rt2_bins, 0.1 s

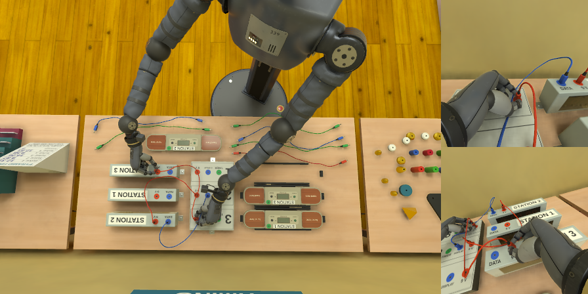R 660 -166 126, 0 71 -70, 100 -1 -1, 0, tips 15 36 123, 16 58 125, 7 45 62, -10 43 56, -22 42 50. L 746 94 54, 56 -45 -69, -75 -64 -19, 3, tips 17 -35 124, 16 -62 125, 7 -44 70, -10 -40 63, -22 -40 56. Base. Camera 588 114 1261, -13 -8 -99, -51 86 0

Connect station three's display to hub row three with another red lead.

0 128 128 128 128 128 128 255 128 128 128 128 128 128 128 128 128 128 128 128 128 128 128 126 129 130 128 128 128 221 128 128 128 128 128 128 128 128 128 128 128 129 128 128 128 128 128 128
